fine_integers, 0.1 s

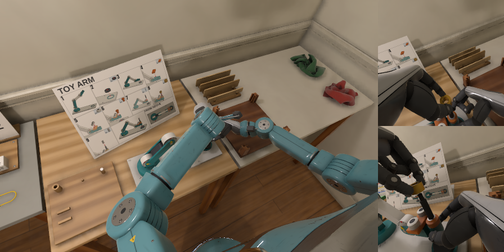R 532 -95 73, 0 87 -49, 100 -1 0, 11, tips 15 27 124, 15 63 125, 7 45 63. L 532 -86 173, 0 -43 -90, -100 2 0, 9, tips 15 -30 125, 16 -62 126, 6 -45 63. Base. Camera 181 235 771, 49 -33 -81, -47 -88 7
53178,-9521,7317,-15839,-15705,-9220,1141,1518,2739,12446,1529,6274,12527,688,4487,6266,53152,-8582,17331,19608,-19945,4422,894,1533,-2953,12463,1561,-6204,12579,645,-4490,6298,0,0,0

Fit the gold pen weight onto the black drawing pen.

53182,-9504,7344,-15837,-15704,-9224,0,1662,4064,12131,1732,5043,12127,686,4493,6262,53177,-8581,16730,19639,-20054,4604,0,1636,-4398,12072,1768,-4805,12150,642,-4496,6295,-1,-6,-3
